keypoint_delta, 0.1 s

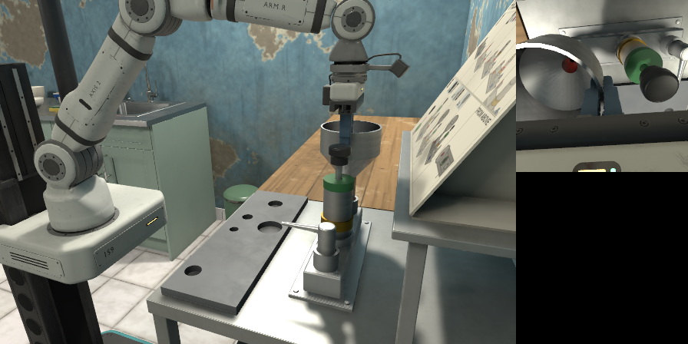R 164 193 655, 0 100 0, -38 -1 -92, 4. Camera 417, -1 35 94, 100 4 0

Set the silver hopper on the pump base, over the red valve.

R500505500499499497503499505
